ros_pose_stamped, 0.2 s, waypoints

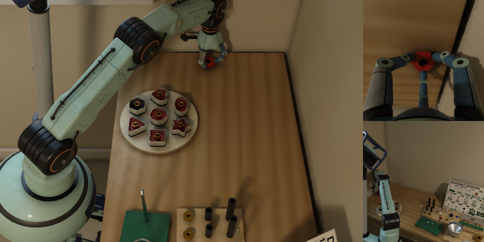R 422 492 821, 1 0 -100, 48 87 0, 43, tips 0 -30 146, 26 15 146, -25 15 146. Base. Camera 333 -651 1987, -1 60 -80, 100 1 0
pose: {position: {x: 0.4221, y: 0.4917, z: 0.8215}, orientation: {x: 0.250, y: 0.968, z: 0.001, w: 0.003}}
gripper: {position: 0.0433}
thumb: {thumb_x: 0.0000, thumb_y: -0.0301, thumb_z: 0.1464}
index: {index_x: 0.0261, index_y: 0.0148, index_z: 0.1459}
middle: {middle_x: -0.0250, middle_y: 0.0146, middle_z: 0.1462}
base: {forward: 0.0000, left: 0.0000, turn_left: 0.000}

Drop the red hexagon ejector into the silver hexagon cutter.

pose: {position: {x: 0.3949, y: 0.4670, z: 0.8409}, orientation: {x: 0.250, y: 0.968, z: 0.001, w: 0.004}}
gripper: {position: 0.0286}
thumb: {thumb_x: 0.0000, thumb_y: -0.0258, thumb_z: 0.1449}
index: {index_x: 0.0200, index_y: 0.0112, index_z: 0.1438}
middle: {middle_x: -0.0183, middle_y: 0.0107, middle_z: 0.1440}
base: {forward: 0.0000, left: 0.0001, turn_left: 0.000}
